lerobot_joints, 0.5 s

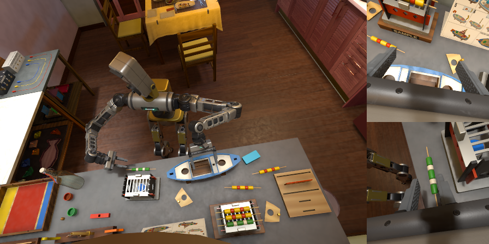R joints 51 49 -42 100 -73 85 -57, 431 -145 134, -10 70 -70, 99 14 1, 31. L joints 96 83 -67 127 -110 93 60, 426 378 285, 64 24 -73, 34 -94 0, 110. Torso joints 404. Base. Camera 725 452 1226, -49 -20 -85, -15 98 -15
{"right_j1.pos": 51.4, "right_j2.pos": 49.2, "right_j3.pos": -41.6, "right_j4.pos": 99.9, "right_j5.pos": -73.4, "right_j6.pos": 85.3, "right_j7.pos": -56.5, "right_grip.pos": 29, "left_j1.pos": 96.1, "left_j2.pos": 82.8, "left_j3.pos": -66.7, "left_j4.pos": 127.4, "left_j5.pos": -110.1, "left_j6.pos": 92.9, "left_j7.pos": 59.6, "left_grip.pos": 100, "t1.pos": 404.1, "forward.pos": 0.0, "left.pos": 0.0, "turn_left.pos": 0.0}

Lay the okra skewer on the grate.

{"right_j1.pos": 42.8, "right_j2.pos": 48.0, "right_j3.pos": -44.6, "right_j4.pos": 95.9, "right_j5.pos": -78.2, "right_j6.pos": 78.8, "right_j7.pos": -65.8, "right_grip.pos": 29, "left_j1.pos": 96.1, "left_j2.pos": 82.8, "left_j3.pos": -66.7, "left_j4.pos": 127.5, "left_j5.pos": -110.1, "left_j6.pos": 92.9, "left_j7.pos": 59.6, "left_grip.pos": 100, "t1.pos": 404.1, "forward.pos": 0.0, "left.pos": 0.0, "turn_left.pos": 0.0}
